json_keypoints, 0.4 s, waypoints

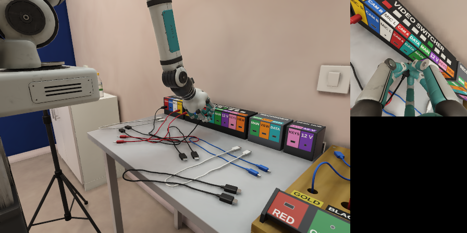R 632 -45 94, 73 5 -68, -15 -96 -22, 14, tips 0 -12 144, 11 -4 143, 5 9 143, -9 21 145, -17 -11 145. Base. Camera -31 -608 350, 62 72 -29, 75 -66 -3
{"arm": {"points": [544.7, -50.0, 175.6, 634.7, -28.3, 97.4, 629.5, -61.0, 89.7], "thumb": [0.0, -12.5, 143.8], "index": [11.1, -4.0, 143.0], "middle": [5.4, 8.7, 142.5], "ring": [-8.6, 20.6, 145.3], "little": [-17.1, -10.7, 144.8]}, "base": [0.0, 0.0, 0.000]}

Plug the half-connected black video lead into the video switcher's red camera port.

{"arm": {"points": [560.0, 22.2, 156.7, 651.4, 38.6, 78.5, 643.2, 3.5, 70.3], "thumb": [0.0, -15.2, 145.5], "index": [14.8, -4.9, 144.9], "middle": [8.1, 11.4, 144.3], "ring": [-12.2, 16.5, 145.2], "little": [-17.5, -5.9, 144.7]}, "base": [0.1, 0.0, 0.000]}
